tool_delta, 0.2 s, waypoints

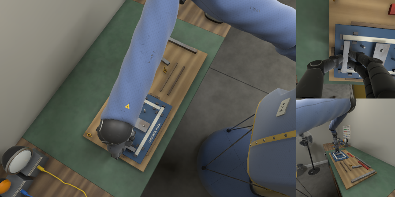R -146 940 171, 2 100 3, 47 -4 88, 11, tips 0 -18 176, 15 16 178, -15 15 178. Base. Camera 992, -5 93 37, 100 5 0

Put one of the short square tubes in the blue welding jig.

R500500500500500500504t500498500i500502500m500502500
